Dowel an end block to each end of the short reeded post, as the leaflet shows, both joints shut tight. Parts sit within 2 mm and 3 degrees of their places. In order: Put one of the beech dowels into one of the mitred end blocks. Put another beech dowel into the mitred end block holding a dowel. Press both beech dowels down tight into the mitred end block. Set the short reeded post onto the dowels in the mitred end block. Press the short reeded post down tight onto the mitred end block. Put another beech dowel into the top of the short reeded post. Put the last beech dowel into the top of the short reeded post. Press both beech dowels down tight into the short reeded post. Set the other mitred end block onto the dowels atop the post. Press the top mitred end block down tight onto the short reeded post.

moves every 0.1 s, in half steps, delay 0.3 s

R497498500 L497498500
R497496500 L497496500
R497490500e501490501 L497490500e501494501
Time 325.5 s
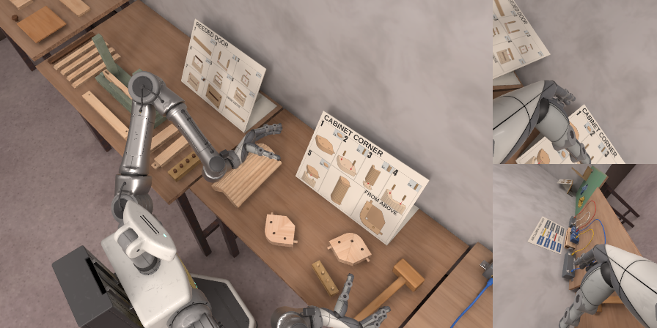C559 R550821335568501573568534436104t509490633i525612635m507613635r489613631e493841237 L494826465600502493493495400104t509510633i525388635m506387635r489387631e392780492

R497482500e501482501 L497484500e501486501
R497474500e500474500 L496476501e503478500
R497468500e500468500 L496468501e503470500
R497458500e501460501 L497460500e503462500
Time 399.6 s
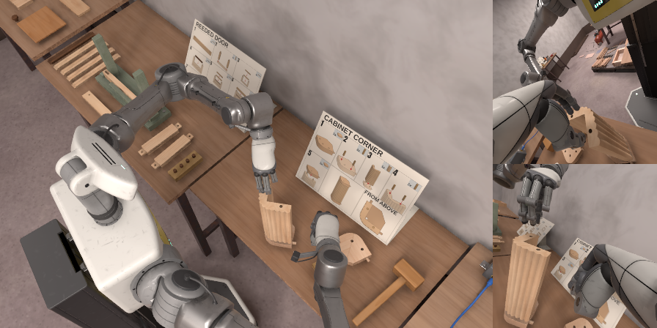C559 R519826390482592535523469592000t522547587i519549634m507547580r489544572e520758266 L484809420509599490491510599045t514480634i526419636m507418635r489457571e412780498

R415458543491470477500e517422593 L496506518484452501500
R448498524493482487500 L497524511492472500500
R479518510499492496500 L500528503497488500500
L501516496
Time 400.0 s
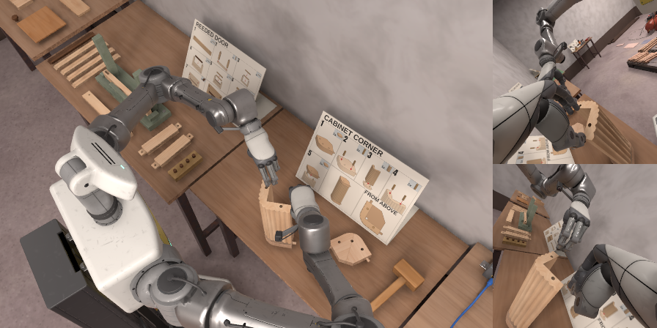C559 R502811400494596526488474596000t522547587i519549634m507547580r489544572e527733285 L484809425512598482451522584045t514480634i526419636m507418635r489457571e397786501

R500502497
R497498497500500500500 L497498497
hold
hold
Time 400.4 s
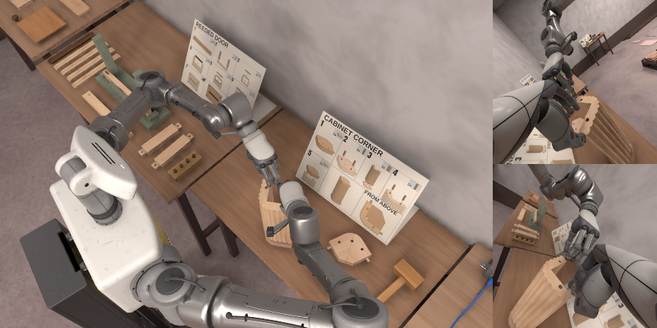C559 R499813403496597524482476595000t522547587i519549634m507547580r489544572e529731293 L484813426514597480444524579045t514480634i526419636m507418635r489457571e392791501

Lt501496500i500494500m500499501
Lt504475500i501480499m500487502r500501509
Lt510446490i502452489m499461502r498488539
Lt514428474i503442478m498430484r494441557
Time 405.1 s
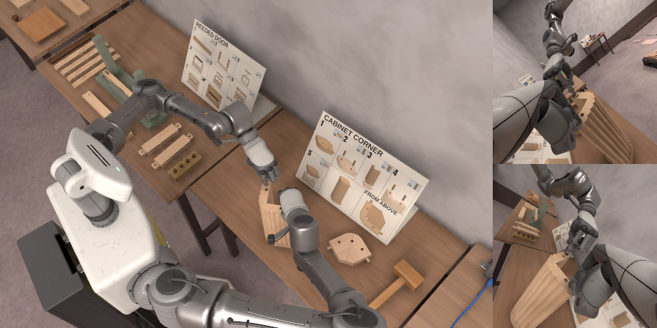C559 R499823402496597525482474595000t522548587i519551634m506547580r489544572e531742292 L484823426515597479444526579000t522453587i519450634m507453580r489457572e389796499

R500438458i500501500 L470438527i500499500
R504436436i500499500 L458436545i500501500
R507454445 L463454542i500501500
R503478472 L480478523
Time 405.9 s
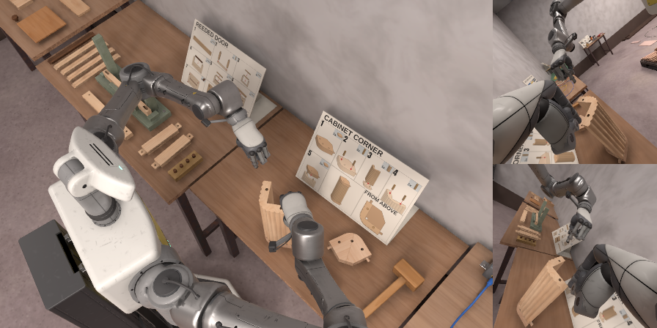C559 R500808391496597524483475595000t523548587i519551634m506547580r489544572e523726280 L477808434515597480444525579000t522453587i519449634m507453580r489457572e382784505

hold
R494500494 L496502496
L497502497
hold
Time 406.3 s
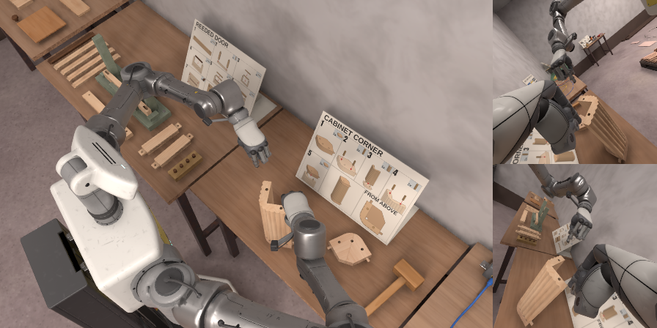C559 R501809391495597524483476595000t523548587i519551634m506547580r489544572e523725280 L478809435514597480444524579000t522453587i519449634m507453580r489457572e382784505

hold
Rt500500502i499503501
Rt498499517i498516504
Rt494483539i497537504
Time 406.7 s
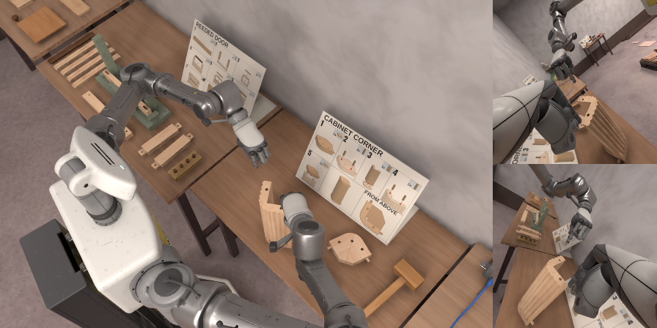C559 R500809391496597524482476595000t523548587i519551634m506547580r489544572e523726279 L477809434514597480444524579000t522453587i519449634m507453580r489457572e382784505

Rt488454544i498546501
Rt489449529i500544496
Rt492458509i500531495
Rt497480499
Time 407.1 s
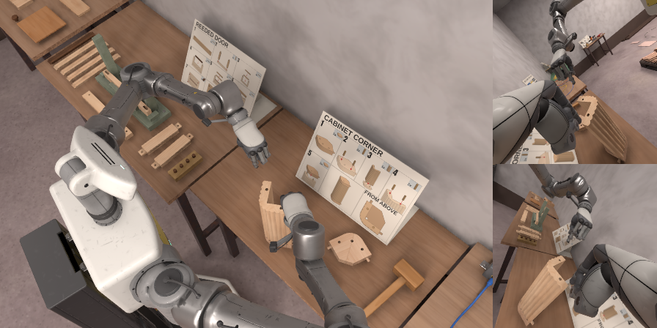C559 R500809391496597524482476595000t521546605i517567638m506547580r489544572e523726280 L477809434514597480444524579000t522453587i519449634m507453580r489457572e382784505

hold
Rt500497499i500502499
R504512493499508499500t501505500i500496501 L507486504493490504500
R518540482496526501500t501508500i500492501 L530460516479470513500
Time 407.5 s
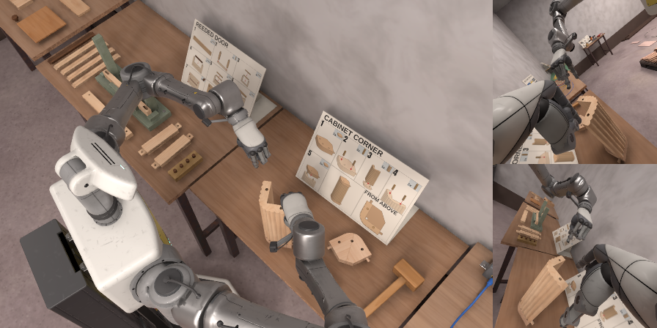C559 R500809391496597524482476595070t509493634i516610635m506547580r489544572e523726280 L477809434514597480444524579000t522453587i519449634m507453580r489457572e382784505

R527562473493538504500t502511501i500490501e506548486 L547440524469456520500
R532572470493544504500t502511500i500489500e507554490 L555432527463450523500
R532576470493542501500t502511500i500490500 L554430528463450523500
R530576473493540501500t502511500i500489500 L552432527463450523500
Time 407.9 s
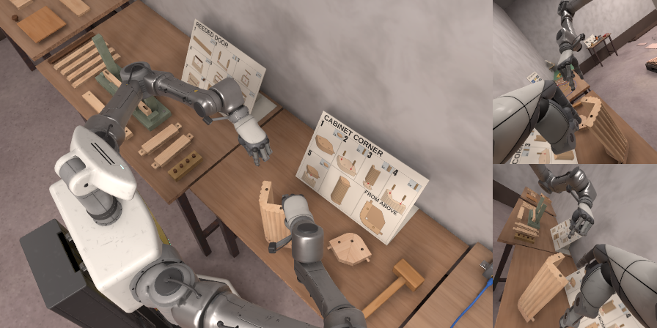C559 R502812389497597523490477597066t510495633i516608635m506547580r489544572e523728278 L480805436512596475436527572000t522453587i519449634m507453580r489457572e383784505

R524576476494536503500t502511500i500489500 L550432527465450521500
R523578477494534503500t502511501i500489500 L550432527463448523500
R524580479493534501500t502511500i500489500e510560513 L550432527463448523500
R524580479493532501500t502509500i500489500e509558517 L550432527465448521500
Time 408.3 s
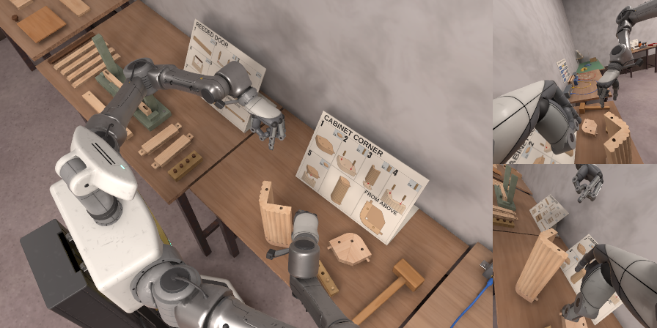C559 R509828383500598518520483596046t512509634i516594635m506547580r489544572e525740276 L491791441508589454411528537000t522453587i519449634m507453580r489457572e387780505

R524578479494532500500t501507500i500489500e507554516 L550432527465448521500
R524578479494532500500t501506500i500489500 L548432525463448523500
R524578479494534503500t501507500i500495500 L538444518469458517500
R525578477494534503500t500499500 L518470507484478507500
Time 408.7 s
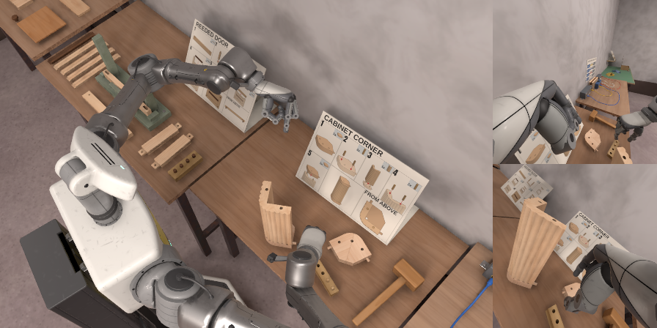C559 R515844378501599513543488590026t514522634i516580636m506547580r489544572e526752277 L503776446514576437401516497000t522453587i519449634m507453580r489457572e392777506

R531566472492542503500t500508498i501490497m500500499r500500498e501546521
R541544465489556503500t500499500i500498500m501500500r500500499e504528521
R544528465489558503500t500503500e504520521 L496500501500500500500
R532532473492544503500t500502500i500499500e503524520
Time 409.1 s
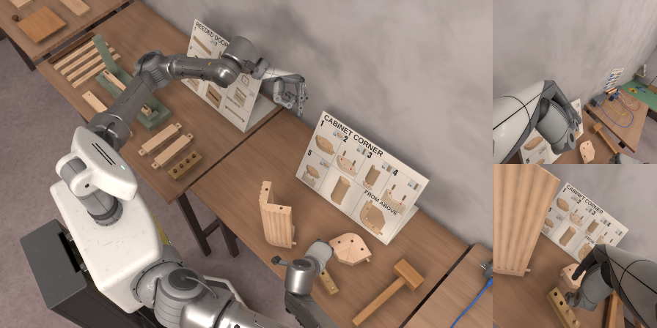C559 R520861374502600509563492577015t515528634i517572636m506547580r489544572e526764279 L511765449525564427405500468000t522453587i519449634m507453580r489457572e398773505

R520536483494526500500t502519495i503481494m500500498r500500498e501526518
R508540492496512499500t500500501i499501500m499500500r500500501e501528521
R500532497499504499500t500503500i500499500r500500501
R497518500t499491502i498512503
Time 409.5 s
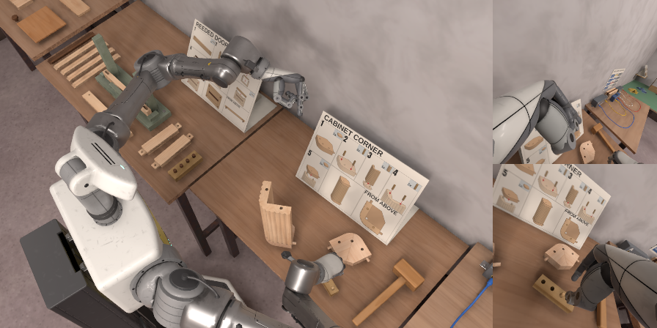C559 R528870367500600502586499550011t515530634i517569635m507547580r489544571e526770282 L511765449525564428405500467000t522453587i519449634m507453580r489457572e398773505

Rt499496501
hold
hold
hold
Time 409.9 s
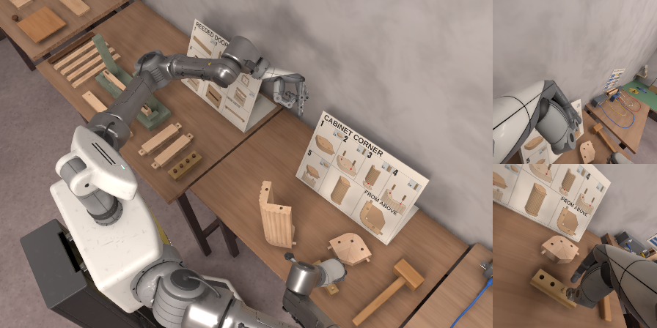C559 R530877366500600500589500545004t516535633i517564634m507547580r489544571e526774285 L511765449525564428405500467000t522453587i519449634m507453580r489457572e398773505

hold
R501496501 L499498499
L500498500
hold
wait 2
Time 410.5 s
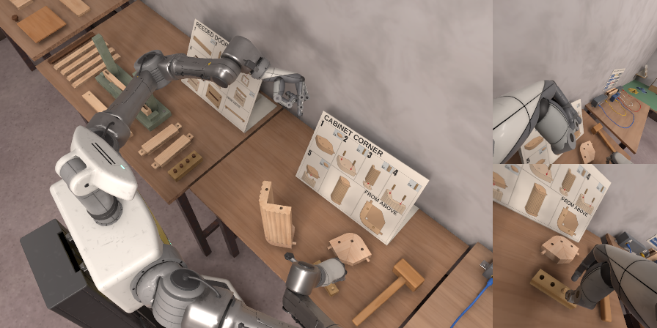C559 R530876366500600500589500546010t515531634i517569635m507547580r489544571e526774285 L511765449525564428405500467000t522453587i519449634m507453580r489457572e398773505

R496514499
R494528497
R494530497
R496524499
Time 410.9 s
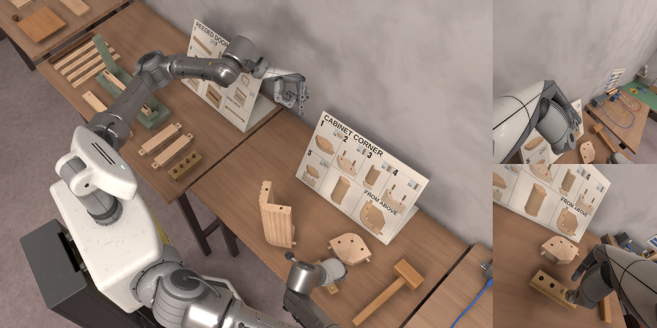C559 R530876366500600500589499546010t515532634i517569635m507547580r489544571e526774285 L511765450525564428405500467000t522453587i519449634m507453580r489457572e398773505

R497520500
R497516500
R497508500
hold
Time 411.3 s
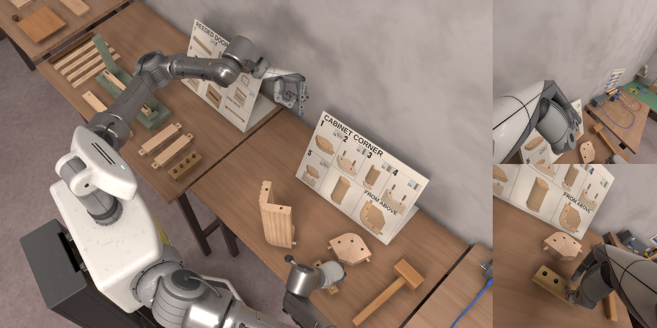C559 R530882366500600500589500546010t515532634i517569635m507547580r489544571e525779286 L512765450525564428405500467000t522453587i519449634m507453580r489457572e398773505

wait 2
Rt501504500i500498500
Rt501506500i500497500
Ri500496500
Rt501505500i500496500
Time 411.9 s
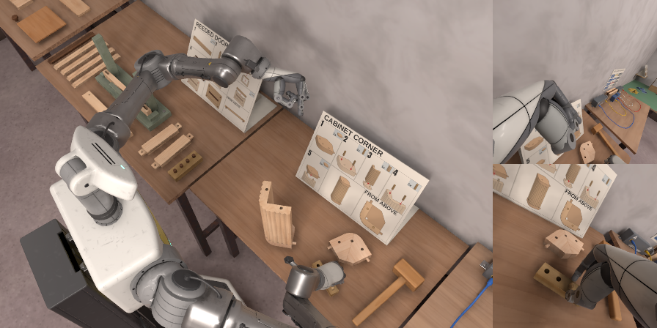C559 R529884366500600500589500546010t515532634i517569635m507547580r489544571e525780286 L511765450525564428405500467000t522453587i519449634m507453580r489457572e398773505

Rt501505500i500496500
Ri500496500
Rt501505500i501496500
Rt500503499i500497499
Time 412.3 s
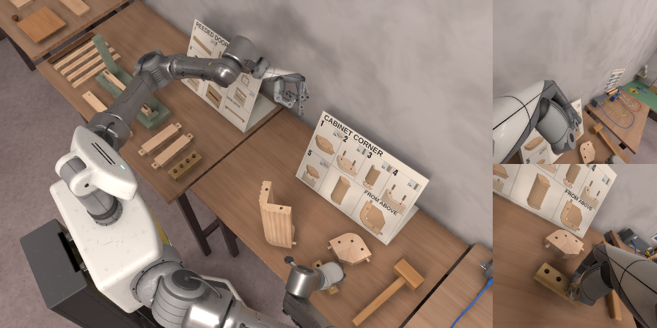C559 R529884366500600500589500546002t516538634i517565635m507547580r489544571e525780286 L511765450525564428405500467000t522453587i519449634m507453580r489457572e398773505

Rt500504498i500497498m500500497r500500497
hold
Rt501506499i501495499m500500496r500500497
Rm500500497r500500497
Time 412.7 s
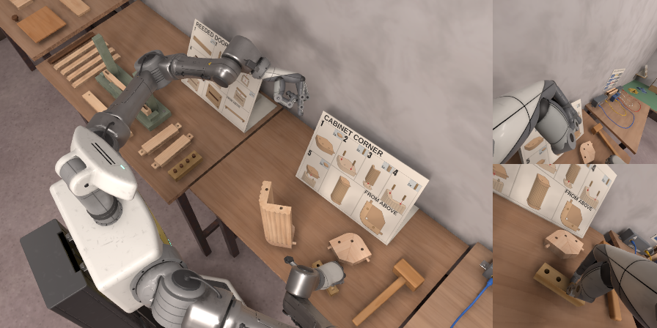C559 R529884366500600500589499546000t517540635i517563636m506547580r489544571e525780286 L511765450525564428405500467000t522453587i519449634m507453580r489457572e398773505

hold
hold
hold
R500490500m500500498r500501499
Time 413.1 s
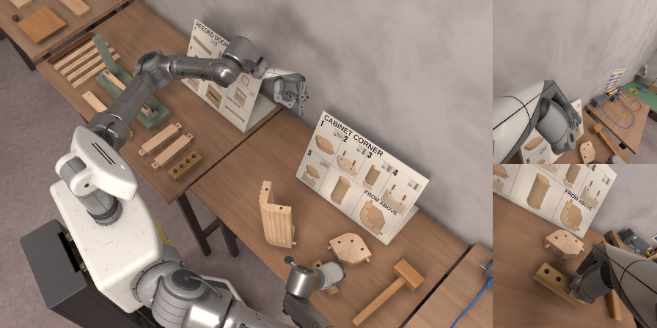C559 R529884366500600500589500546000t517541635i517563636m507547576r489544568e525780286 L511765450525564428405500467000t522453587i519449634m507453580r489457572e398773505

R499480499e507482504
R499470499
R497464500
R497454500
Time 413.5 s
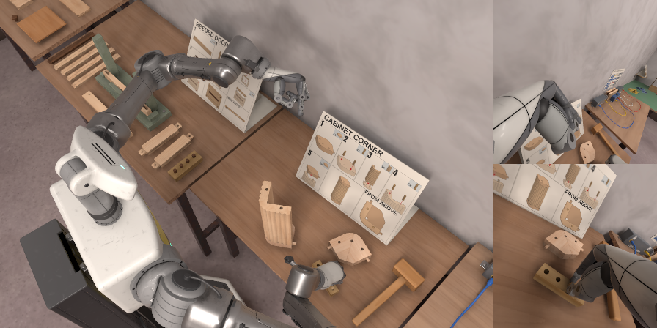C559 R530883366500600500589499546000t517541635i517563636m507547574r489544566e525780286 L512765450525564428405500467000t522453587i519449634m507453580r489457572e398773505

R493444504499498501500
R473426530499484501500e514452511
R451412561499468501500e521446532
R445404581499460501500e524442549
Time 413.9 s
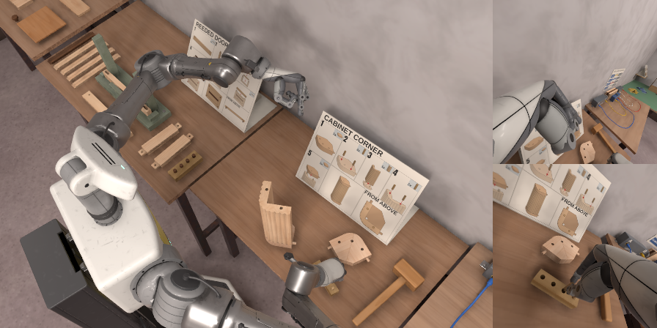C559 R529875366500600500589499546000t517541635i517563636m507547573r489545565e526775285 L511765450525564428405500468000t522453587i519449634m507453580r489457572e398773505

R452404588497460503500e524438558
R468406598497460503500e523434571
R485412606499462501500e521428581 Le504500499
R497414610499464501500
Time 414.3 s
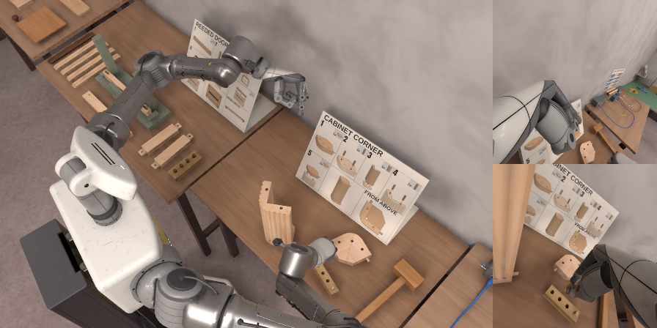C559 R521858378500600500577500564000t517541635i517563636m507547573r489545565e529765289 L511765450525564428405500467000t522453587i519449634m507453580r489457572e398773505

R500416610499464501500
R499414612499464501500
R490414606499464501500e494414588
R463408588500462500500e486408579
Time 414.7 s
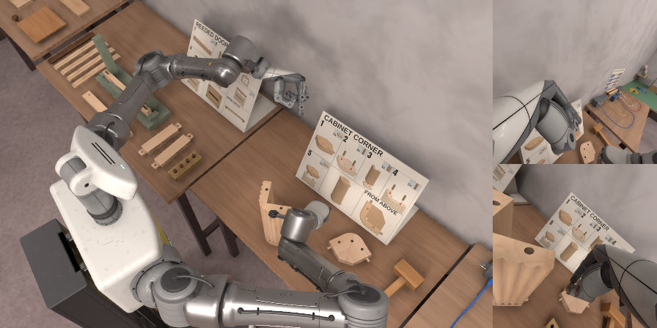C559 R519840400499600497557503582000t517541635i517563636m507547573r489545565e534750305 L512765450525564428405500467000t522453587i519449634m507453580r489457572e398773505

R435406565500462500500
R408416530499466501500
R390424503499470501500
R380434487500472503500e479442521
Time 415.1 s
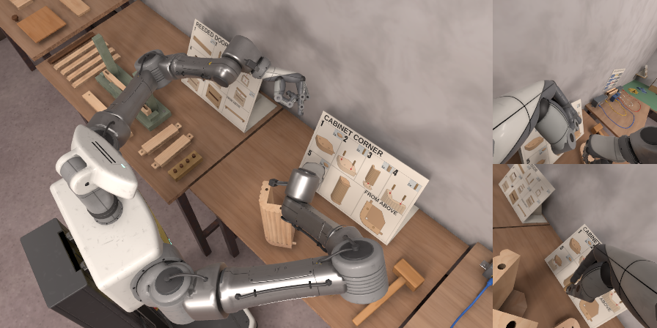C559 R514822421499600496533504594000t517541635i517563636m507547573r489545565e533732322 L512766450525564428405500468000t522453587i519449634m507453580r489457572e398773505

R387446483500474503500
R424478489499482501500
R462512493
R490532496499498501500
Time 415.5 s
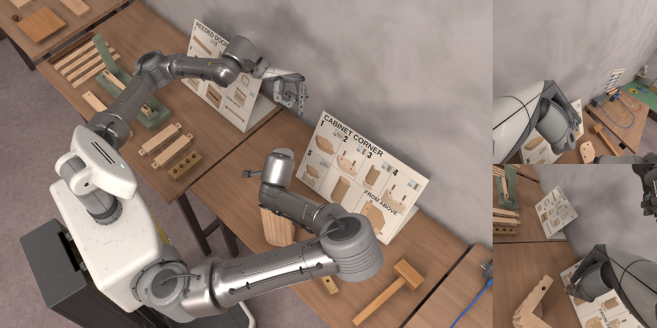C559 R492807422500600495512505599000t517541635i517563636m507547573r489545565e528718328 L511765450525564428405500468000t522453587i519449634m507453580r489457572e398773505

R499532496
R500518497
R497506497
hold
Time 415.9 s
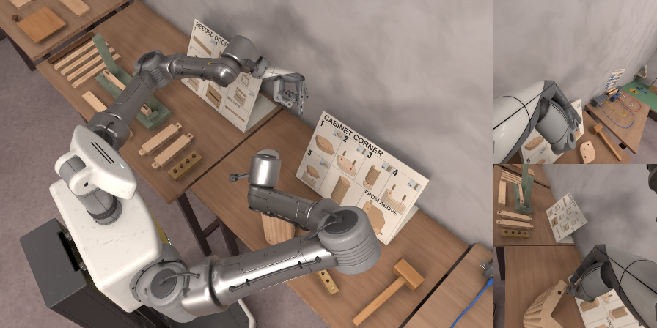C559 R484809421500600494506506600000t517541635i517563636m507547573r489545565e528718332 L511765450525564428405500467000t522453587i519449634m507453580r489457572e398773505

hold
R500498497
hold
R501498496
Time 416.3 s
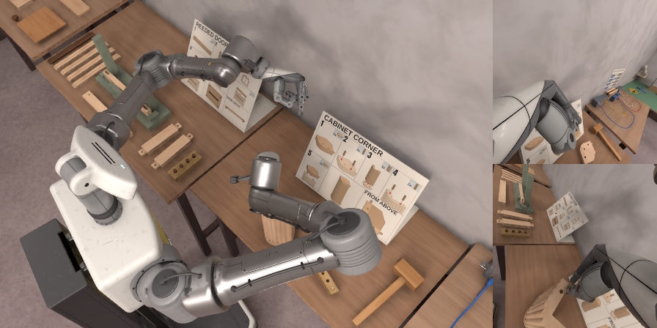C559 R484811421500600494506506600000t517541635i517563636m507547573r489545565e529720332 L511765450525564428405500467000t522453587i519449634m507453580r489457572e398773505

hold
hold
hold
hold
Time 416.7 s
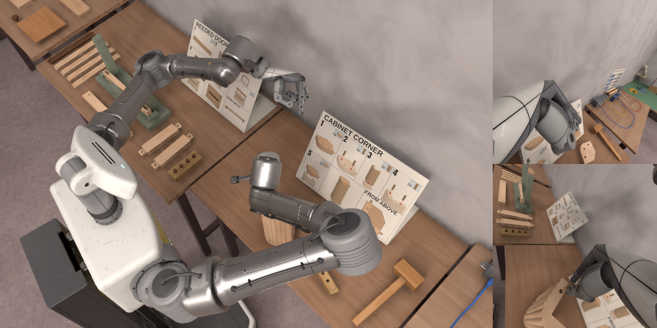C559 R485811421499600494506506600000t517541635i517563636m507547573r489545565e529720332 L511765450525564428405500467000t522453587i519449634m507453580r489457572e398773505

R497512492513500499500
R496524487521500496500
R499524487517500497500
R499516493
R497510497
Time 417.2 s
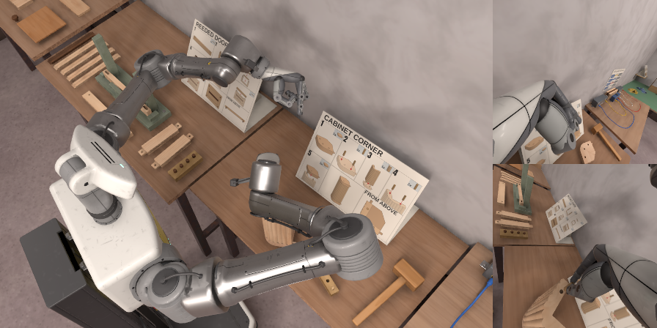C559 R484812421500600499506501600000t517541635i517563636m507547573r489545565e530723330 L511765450525564428405500467000t522453587i519449634m507453580r489457572e398773505

R497508500
R497506500
R499504499
R500502497
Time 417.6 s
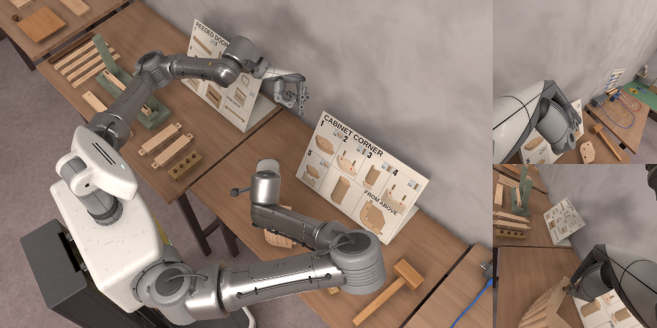C559 R484816420501600505506495600000t517541635i517563636m507547573r489545565e532733327 L511765450525564428405500467000t522453587i519449634m507453580r489457572e398773505

hold
hold
R499500499
R499502499
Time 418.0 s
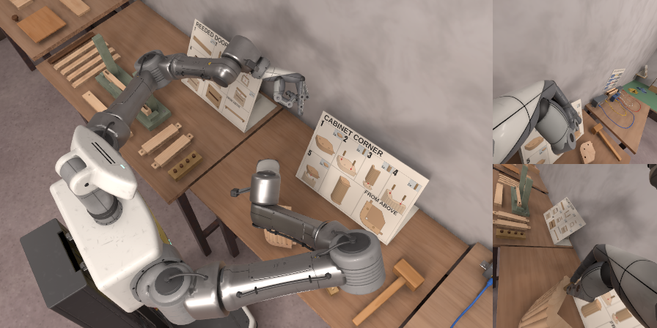C559 R484817420501600505506495600000t517541635i517563636m507547573r489545565e533734327 L511765450525564428405500467000t522453587i519449634m507453580r489457572e398773505

hold
R499504496
hold
hold
hold
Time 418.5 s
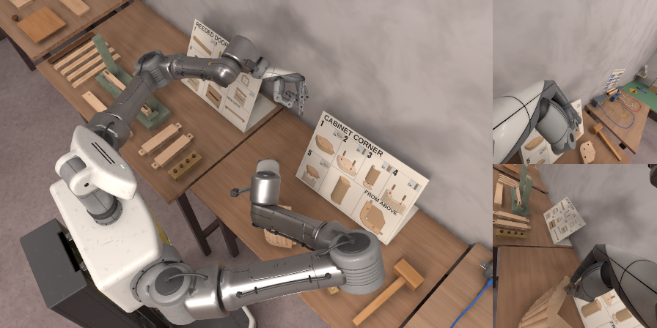C559 R484817420501600505506495600000t517541635i517563636m507547573r489545565e533734327 L511765450525564428405500467000t522453587i519449634m507453580r489457572e398773505

Rt500502499i500497499
Rt500501500i500500501
Rt500499500i500501500
hold
Rt500498500i500501499
hold
Rt499495500i499505500
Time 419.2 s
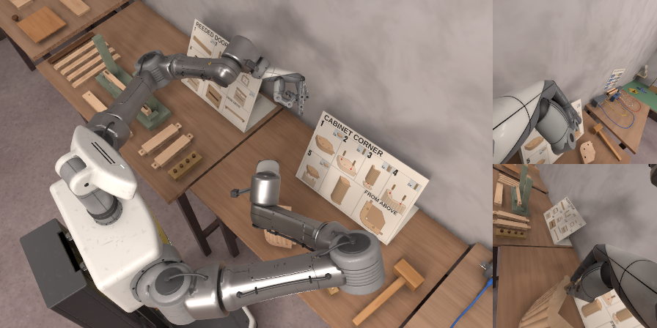C559 R484817420501600505506495600000t517541635i517565637m507547573r489545565e533735327 L511765450525564428405500467000t522453587i519449634m507453580r489457572e398773505

Rt499492500i499507500m500500502r500499503
R499498499i499505500r500499504
Rt499496499i499502499m500500502r500499505
Ri500499499m500500502
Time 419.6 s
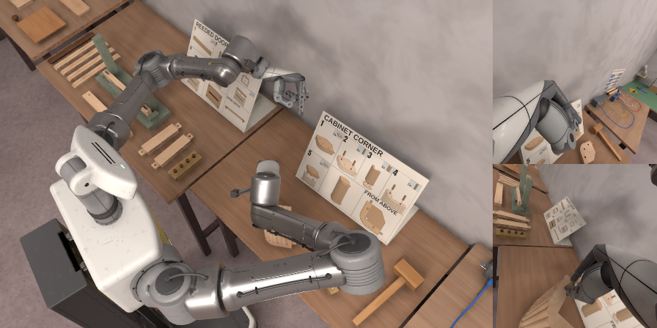C559 R484818420501600505506495600004t516537635i517567636m507547573r489545565e533735327 L511765450525564428405500467000t522453587i519449634m507453580r489457572e398773505

Ri500499500m500500502r500500502
Rm500500502
Rm500500502
R499496499m500500502
R499492499m500500502
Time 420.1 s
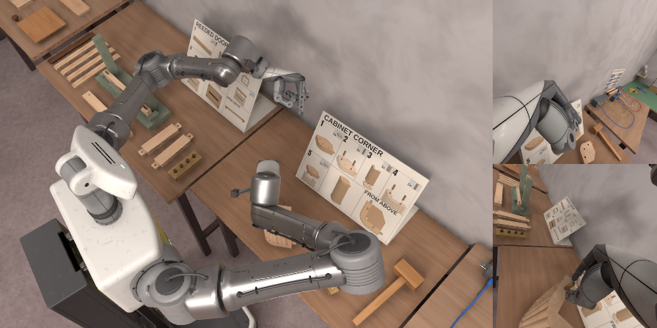C559 R484817420501600505506495600011t515532634i516570636m507547577r489544571e533735327 L511765450525564428405500467000t522453587i519449634m507453580r489457572e398773505

R497480497m500500502e496478501
R497466497e494462497
R527472499500506500500e496468484
R578496504500518500500e501490467
R617520504500526500500e504508462
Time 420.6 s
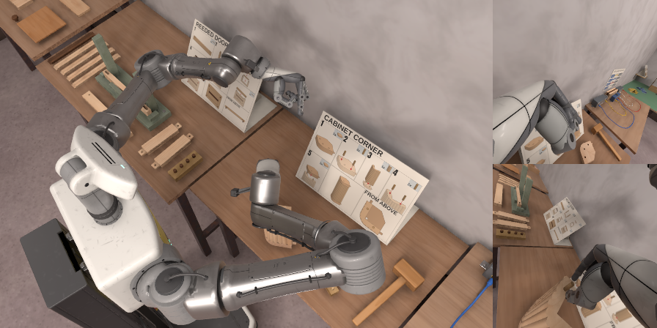C559 R484816420501600505506495600011t515532634i516570636m507547579r489544571e532733327 L511765450525564428405500467000t522453587i519449634m507453580r489457572e398773505

R632530501499530501500e504516467
R620540484499532501500e507528462
R600554456500538500500e510546448
R568568426500538500500
